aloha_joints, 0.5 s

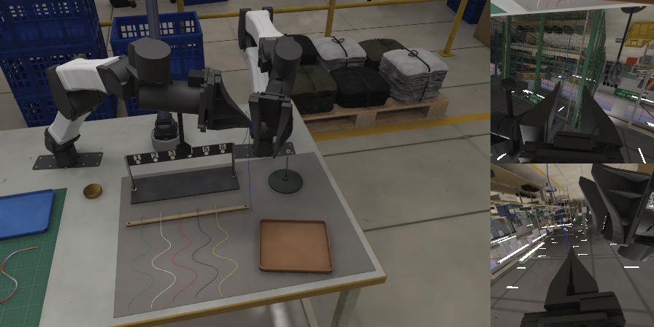R joints 47 43 29 29 49 -11, 402 218 1149, 4 99 -14, -100 3 -6, 0. L joints -6 -40 130 22 65 -10, 359 264 1043, 88 -34 -33, 36 93 0, 40. Camera 1010 169 1581, -75 6 -66, 8 100 0
[-0.100, -0.699, 2.263, 0.382, 1.133, -0.169, 0.54, 0.817, 0.754, 0.500, 0.509, 0.863, -0.185, 0.00]

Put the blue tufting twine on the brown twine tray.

[-0.079, -0.711, 2.280, 0.326, 1.128, -0.168, 0.54, 0.817, 0.754, 0.500, 0.509, 0.863, -0.185, 0.00]
